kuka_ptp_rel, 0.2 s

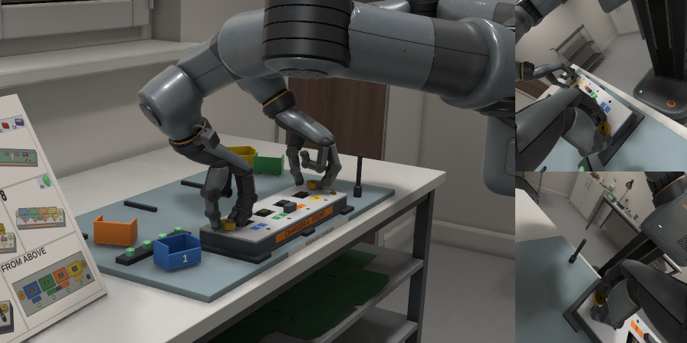R joints 89 42 -87 90 126 -100 -129, 483 -87 64, 0 1 -100, -98 -21 0, 27, tips 17 26 123, 26 69 125, 6 68 125, -13 40 66. L joints 84 78 -90 106 136 -62 -79, 492 200 63, -1 1 -100, 30 95 0, 26, tips 17 -26 123, 25 -68 124, 6 -68 125, -13 -40 66. Torso joints 514. Base. Camera -139 1297 476, 45 -85 -26, -88 -48 4

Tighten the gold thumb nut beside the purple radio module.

R: PTP_REL {A1 0.79, A2 -2.35, A3 -0.58, A4 3.43, A5 -7.70, A6 -4.79, A7 -13.85}
R: GRIP(25.9)
L: PTP_REL {A1 3.51, A2 6.33, A3 -5.89, A4 9.01, A5 -6.12, A6 15.04, A7 20.19}
L: GRIP(26.5)
SET_torso({t1 -1.4})
